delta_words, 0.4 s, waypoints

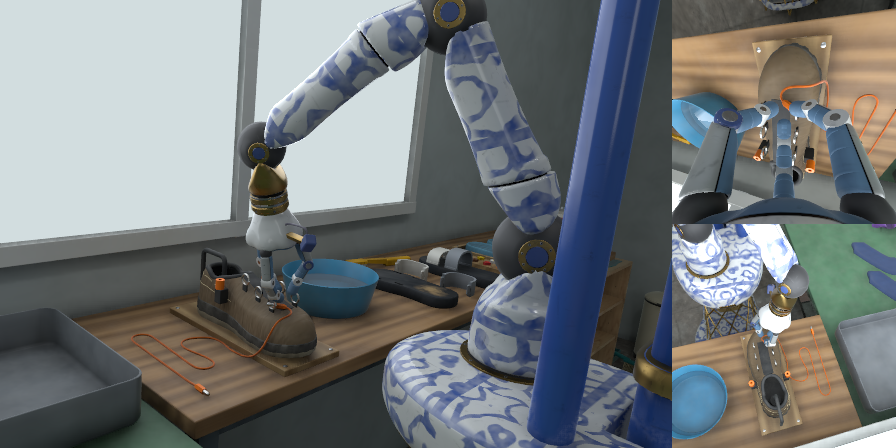R -63 312 922, 17 96 22, -96 21 -19, 15, tips 0 -16 146, 14 8 147, -13 8 147. Base. Camera 431, 2 20 98, 100 -9 0

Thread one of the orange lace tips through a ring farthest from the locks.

R right 5 down 19 away 5 tipaway 0 close 1t500500500i500500501m500500500 B500500500
